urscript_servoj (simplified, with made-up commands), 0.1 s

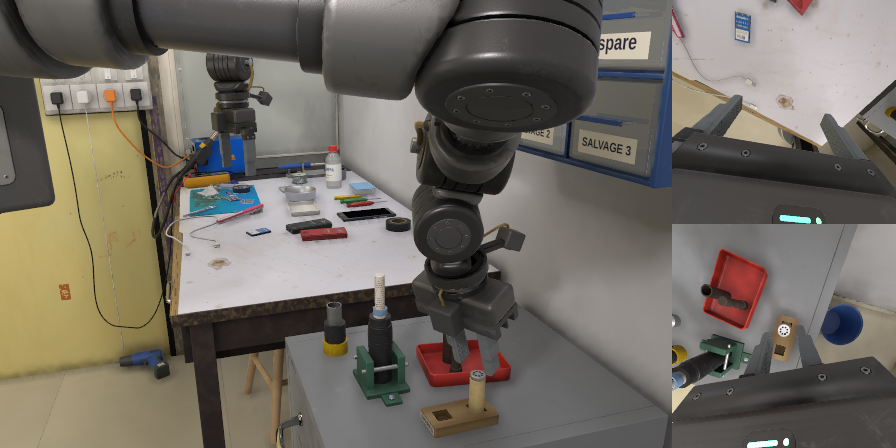R joints 84 47 -113 102 -48 -23 129, 552 -321 91, 33 6 -94, 17 -99 0, 33. L joints 107 41 -119 97 -71 11 144, 541 344 238, 0 0 -100, 0 -100 0, 110. Torso joints 747. Base. Camera 72 -749 460, 52 80 -29, 83 -55 -3
right: servoj([1.4575, 0.8152, -1.9755, 1.7754, -0.8398, -0.4026, 2.2597])
right: rq_move(179)
left: servoj([1.8748, 0.7149, -2.0743, 1.6862, -1.2464, 0.1933, 2.5155])
left: rq_move(0)
set_torso([0.747])
set_base([0.000, 0.000, 0.0000])

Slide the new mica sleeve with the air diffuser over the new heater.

right: servoj([1.4527, 0.8137, -1.9757, 1.7704, -0.8351, -0.4032, 2.2557])
set_base([0.000, 0.000, 0.0001])
